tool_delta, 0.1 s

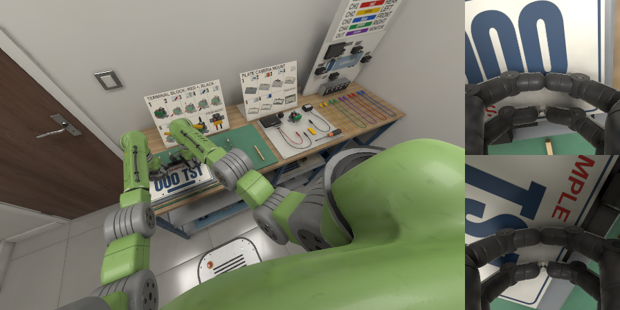R -220 706 427, -6 100 -6, -74 0 68, 0, tips 18 -8 130, 18 5 131, -18 11 129, -18 -11 129. L -368 706 353, 2 100 -8, -98 0 -22, 0, tips 18 8 130, 18 -5 130, -18 -11 130, -18 11 130. Base. Camera 759, 0 82 57, 100 0 0

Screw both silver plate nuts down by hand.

R498509503495500561500t500501499i500498498m500499499r500503499 L498509503495500561500t500499500i500502499m500503500r500497499 B500500500
